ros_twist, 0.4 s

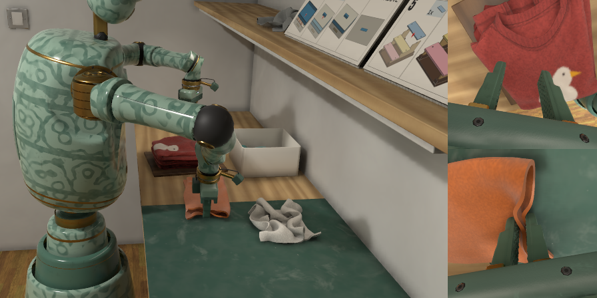R 383 -145 16, 2 21 -98, -9 -97 -21, 11. L 394 296 162, 1 0 -100, -50 -87 -1, 40. Base. Camera 137 -1417 693, 21 92 -35, 98 -20 5

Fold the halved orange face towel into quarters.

right_twist: {linear: {x: 0.001, y: 0.006, z: 0.000}, angular: {x: 0.07, y: 0.01, z: 0.00}}
right_gripper: {position: 0.005}
left_twist: {linear: {x: 0.000, y: 0.000, z: 0.000}, angular: {x: 0.00, y: 0.00, z: 0.00}}
left_gripper: {position: 0.040}
cmd_vel: {linear: {x: 0.000, y: 0.000}, angular: {z: 0.000}}
